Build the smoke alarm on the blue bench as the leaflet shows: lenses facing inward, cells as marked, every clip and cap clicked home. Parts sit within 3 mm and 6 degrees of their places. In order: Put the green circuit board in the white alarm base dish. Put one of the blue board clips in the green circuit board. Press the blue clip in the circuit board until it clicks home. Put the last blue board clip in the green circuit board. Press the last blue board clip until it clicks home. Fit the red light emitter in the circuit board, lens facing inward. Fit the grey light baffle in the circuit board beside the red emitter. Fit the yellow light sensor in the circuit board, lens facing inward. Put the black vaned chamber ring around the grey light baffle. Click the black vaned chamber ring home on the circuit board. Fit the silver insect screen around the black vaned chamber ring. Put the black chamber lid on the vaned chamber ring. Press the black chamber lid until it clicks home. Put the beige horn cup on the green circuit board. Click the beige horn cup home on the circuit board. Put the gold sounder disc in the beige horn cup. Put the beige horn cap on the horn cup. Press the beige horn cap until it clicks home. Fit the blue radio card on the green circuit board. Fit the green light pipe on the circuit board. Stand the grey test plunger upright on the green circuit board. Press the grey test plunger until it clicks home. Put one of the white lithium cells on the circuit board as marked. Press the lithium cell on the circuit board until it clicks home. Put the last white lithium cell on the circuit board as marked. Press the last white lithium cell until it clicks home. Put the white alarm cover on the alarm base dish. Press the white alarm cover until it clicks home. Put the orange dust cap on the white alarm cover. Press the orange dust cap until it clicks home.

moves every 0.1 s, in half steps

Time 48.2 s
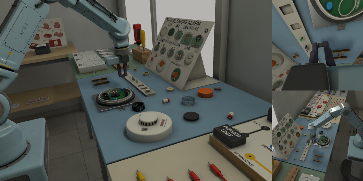C522 R477582489501600500406501466015e423488448

R477496395
R476498399
R479500406500502500500
R483506424
R486514441
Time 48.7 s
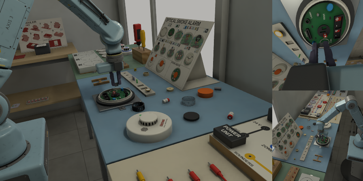C522 R471583464501600501405501467015e418477434

R493520465
R496520485
R500516497
R500508500
R500504500
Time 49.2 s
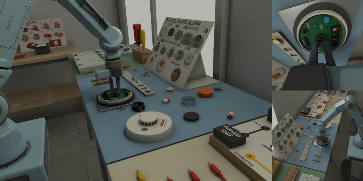C522 R470587461501600501405501467015e419478433

hold
hold
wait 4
R500508500
R501514498
R501516498
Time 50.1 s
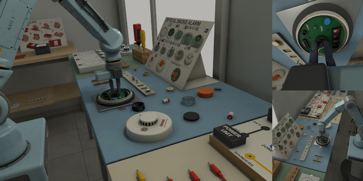C522 R470589461501600501406501467015e420478434

R500510500
R499510502
R500508500
R500504500
hold
hold
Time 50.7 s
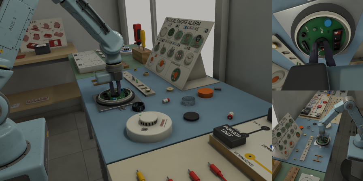C522 R470590461501600501405501467015e421479435

R500500500500500500510
R500500500500500500506
hold
hold
R502492501
